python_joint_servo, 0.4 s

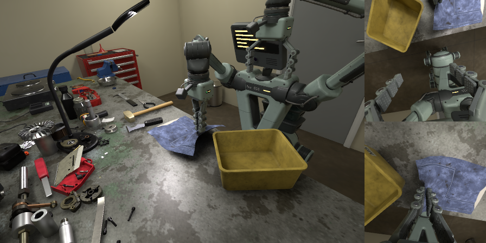R joints 130 -4 -115 54 -43 95 -128, 577 81 988, 0 0 -100, -2 -100 0, 5. L joints -18 141 65 95 -35 110 -126, 369 174 1131, 0 0 -100, 0 -100 0, 116. Torso joints 218. Camera 928 491 1316, -49 -72 -49, -80 60 -8
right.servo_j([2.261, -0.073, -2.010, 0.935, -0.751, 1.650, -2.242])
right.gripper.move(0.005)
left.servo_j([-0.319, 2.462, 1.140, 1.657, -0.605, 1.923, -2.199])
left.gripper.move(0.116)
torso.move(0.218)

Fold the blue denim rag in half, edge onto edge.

right.servo_j([2.316, 0.057, -2.003, 1.007, -0.763, 1.704, -2.287])
right.gripper.move(0.000)
